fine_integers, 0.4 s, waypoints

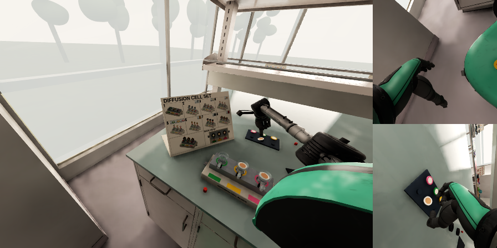R 377 -764 913, -44 -10 -89, 50 -85 -15, 25, tips 17 19 106, 16 75 107, 6 43 75, -10 40 66, -22 39 60. L 131 312 419, -13 16 -98, -99 7 14, 96, tips 15 12 123, 21 -106 124, 4 -106 125, -13 -107 122, -28 -104 102. Base. Head -32 28. Camera 121 -48 1344, 70 -47 -54, -53 -85 5
37745,-76404,91282,-29105,-8380,7269,2486,1653,1914,10602,1633,7486,10741,633,4314,7456,-1028,4004,6594,-2181,3950,5964,13104,31234,41871,-21133,22835,3266,9600,1505,1203,12307,2108,-10570,12422,399,-10624,12529,-1252,-10689,12155,-2814,-10439,10221,0,0,0,-5578,4897

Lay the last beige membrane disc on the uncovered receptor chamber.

37056,-78880,89744,-28880,-9353,7999,2483,1650,1923,10595,1631,7489,10737,635,4314,7420,-1037,4032,6538,-2159,3952,5970,13114,31238,41863,-21134,22833,3264,9600,1501,1201,12308,2111,-10566,12423,400,-10620,12530,-1255,-10689,12155,-2816,-10437,10223,8,-11,4,-5578,4897
